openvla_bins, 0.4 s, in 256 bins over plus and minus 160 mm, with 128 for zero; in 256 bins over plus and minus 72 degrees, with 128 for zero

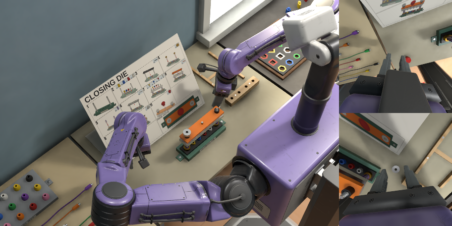R 172 -55 1796, -16 55 82, 10 -81 57, 47. L -106 157 1568, 3 58 81, 97 -21 12, 26. Base. Camera 1496, -2 -58 -81

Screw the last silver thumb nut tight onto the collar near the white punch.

129 132 134 127 134 120 127 128 128 128 128 128 128 71 128 128 128
